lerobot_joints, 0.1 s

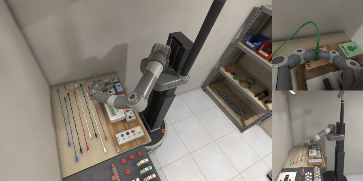R joints -46 102 -57 101 -139 -49 24, 434 -271 933, -32 -84 -44, -94 33 6, 4, tips 0 -17 159, 30 125 156, 0 11 161, -30 125 157. Torso joints 971. Base. Camera 624 668 1952, -34 -55 -76, -90 42 11
{"j1.pos": -46.4, "j2.pos": 101.9, "j3.pos": -57.0, "j4.pos": 101.4, "j5.pos": -139.1, "j6.pos": -48.6, "j7.pos": 24.0, "grip.pos": 3, "thumb_x.pos": 0.0, "thumb_y.pos": -16.6, "thumb_z.pos": 158.7, "index_x.pos": 30.3, "index_y.pos": 125.1, "index_z.pos": 156.0, "middle_x.pos": 0.0, "middle_y.pos": 10.6, "middle_z.pos": 160.9, "ring_x.pos": -30.3, "ring_y.pos": 124.7, "ring_z.pos": 156.6, "t1.pos": 971.1, "forward.pos": 0.0, "left.pos": 0.0, "turn_left.pos": 0.0}

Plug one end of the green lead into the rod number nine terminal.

{"j1.pos": -46.3, "j2.pos": 102.1, "j3.pos": -56.9, "j4.pos": 101.2, "j5.pos": -139.0, "j6.pos": -48.7, "j7.pos": 24.2, "grip.pos": 0, "thumb_x.pos": 0.0, "thumb_y.pos": -7.5, "thumb_z.pos": 152.7, "index_x.pos": 30.3, "index_y.pos": 125.5, "index_z.pos": 155.7, "middle_x.pos": 0.0, "middle_y.pos": -3.4, "middle_z.pos": 152.8, "ring_x.pos": -30.3, "ring_y.pos": 124.0, "ring_z.pos": 157.2, "t1.pos": 971.0, "forward.pos": -0.1, "left.pos": 0.0, "turn_left.pos": 0.0}
